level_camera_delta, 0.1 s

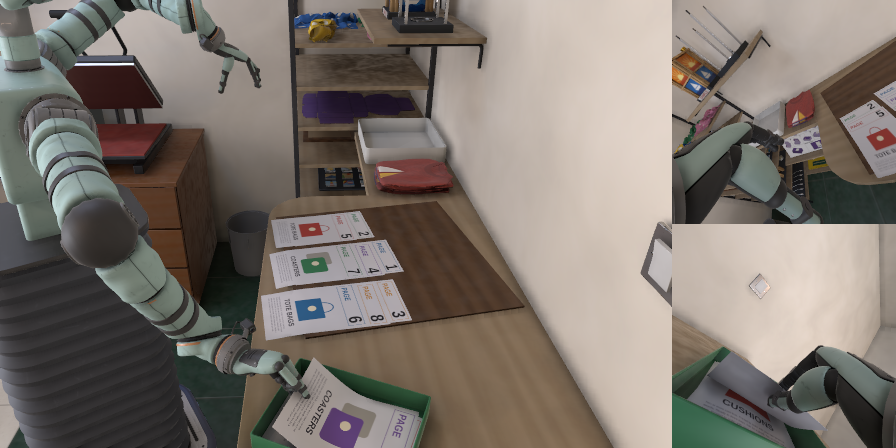R -53 662 613, 67 69 -26, 54 -70 -47, 0, tips 12 33 106, 14 44 106, 5 37 59. L -240 357 1330, 0 100 0, -84 0 -54, 81, tips 13 10 103, 18 -89 104, 3 -90 105. Base. Camera 722, 0 49 87, 100 0 0

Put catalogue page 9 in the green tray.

R500500500t501505498i501496499m500500500 L500500500 B500500500
